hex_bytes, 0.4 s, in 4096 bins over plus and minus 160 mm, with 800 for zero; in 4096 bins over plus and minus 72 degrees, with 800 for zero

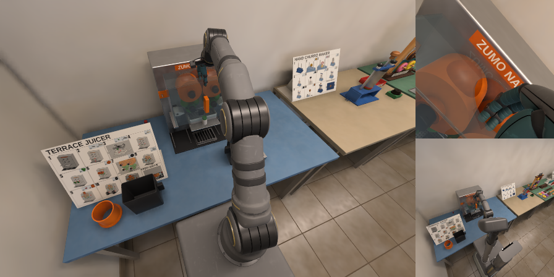R -20 386 645, 2 100 -1, -33 1 94, 41, tips 12 13 104, 18 67 105, 3 66 105. Base. Camera 786, 0 77 64, 100 0 0

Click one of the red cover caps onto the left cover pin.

8068287F78008008007588008147FF8007E98018007F3801800800800
